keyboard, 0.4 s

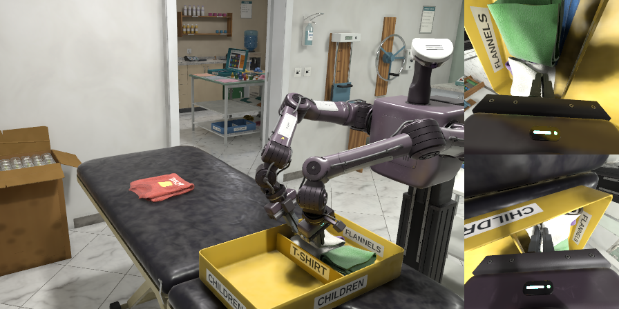R 222 653 1239, 51 86 -6, 76 -42 49, 5. L 280 652 1147, 24 89 39, -77 42 -49, 3. Base. Camera 1576, 0 31 95, 100 -2 0

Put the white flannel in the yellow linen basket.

R> a2 f2 s1 x5 L> a2 f2 s1 x3
